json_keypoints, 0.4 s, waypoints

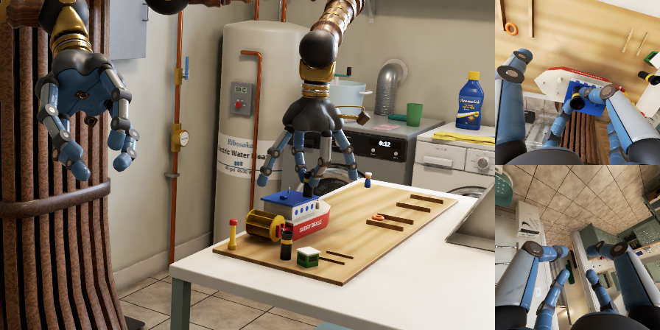R 566 -544 279, 63 -39 -67, 74 3 68, 56, tips 0 -38 179, 38 0 179, 0 38 179, -38 0 179. L 584 120 132, 0 1 -100, 84 -55 0, 16, tips 0 18 179, 115 0 177, 0 -18 179, -116 0 177. Base. Camera 1259 -1305 498, -49 84 -22, 86 52 6
{"right": {"points": [489.8, -496.3, 358.7, 537.4, -544.8, 252.6, 593.7, -542.3, 304.4], "thumb": [0.0, -38.3, 179.2], "index": [37.8, -0.1, 178.8], "middle": [0.3, 37.8, 178.6], "ring": [-37.7, -0.2, 179.1]}, "left": {"points": [583.9, 119.3, 251.9, 599.2, 110.0, 131.9, 568.8, 129.9, 132.0], "thumb": [0.0, 17.7, 178.9], "index": [115.5, 0.0, 176.8], "middle": [0.1, -18.2, 178.8], "ring": [-115.7, 0.0, 177.3]}, "base": [0.0, 0.0, 0.000]}

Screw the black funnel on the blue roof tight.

{"right": {"points": [489.9, -496.1, 358.7, 537.6, -544.5, 252.7, 593.7, -542.0, 304.3], "index": [37.8, 0.0, 178.7], "middle": [0.3, 37.9, 178.6], "ring": [-37.5, -0.2, 179.1]}, "left": {"points": [584.7, 119.5, 251.2, 590.8, 111.2, 131.2, 578.7, 128.9, 131.3], "thumb": [0.0, 7.5, 173.5], "index": [115.5, 0.0, 176.7], "middle": [0.7, -3.0, 170.4], "ring": [-115.5, 0.0, 177.3]}, "base": [0.0, -0.1, 0.000]}
